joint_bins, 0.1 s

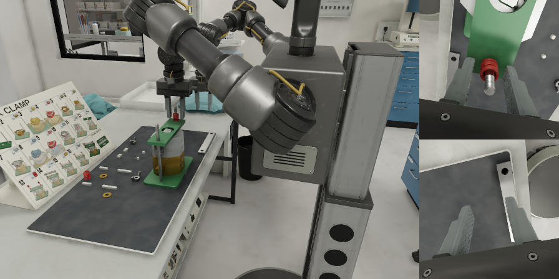R joints 125 48 -121 131 -72 14 76, 410 -320 965, 0 0 -100, -100 -6 0, 40. L joints 122 -12 -106 91 -66 31 109, 437 -87 1012, 0 0 -100, 100 6 0, 36. Torso joints 679. Base. Camera 46 827 1386, 26 -87 -43, -96 -28 0

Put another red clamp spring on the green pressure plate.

124 124 130 134 131 123 138 93 133 129 130 126 125 133 126 84 128 128 128 128
